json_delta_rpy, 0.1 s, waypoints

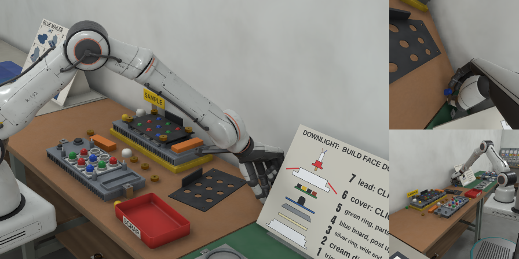R 714 -374 41, 12 -36 -92, 94 33 0, 23, tips 21 44 177, 34 89 178, 9 89 178, -14 57 94, -30 55 85. Base. Camera -459 -1275 909, 64 65 -41, 72 -69 1

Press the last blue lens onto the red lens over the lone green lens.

{"arm": {"position": {"x": 0.8, "y": -2.1, "z": -5.8}, "rotation": {"roll": 0.2, "pitch": -0.1, "yaw": 0.0}, "thumb": {"thumb_x": 0.0, "thumb_y": -0.2, "thumb_z": 0.0}, "index": {"index_x": 0.0, "index_y": 0.1, "index_z": 0.0}, "middle": {"middle_x": 0.0, "middle_y": -0.9, "middle_z": 0.8}, "ring": {"ring_x": -0.1, "ring_y": 0.0, "ring_z": -0.3}, "little": {"little_x": 0.4, "little_y": 0.3, "little_z": -0.3}}, "base": {"forward": -0.1, "left": -0.2, "turn_left": 0.0}}
